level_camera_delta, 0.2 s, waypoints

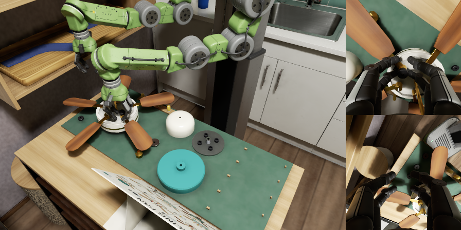R -376 613 949, 0 100 -1, 100 0 0, 31, tips 19 -24 146, 18 23 147, -18 24 146, -18 -23 147. L -225 677 715, 0 100 0, -99 0 13, 15, tips 19 16 147, 18 -16 147, -18 -19 148, -18 18 148. Base. Camera 786, -2 69 72, 100 3 0

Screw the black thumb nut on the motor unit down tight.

R500500500500500500501t500500500i500500500m500500500r500500500 L495500501500537501512t500508500i500492500m500498498r500505499 B500500500
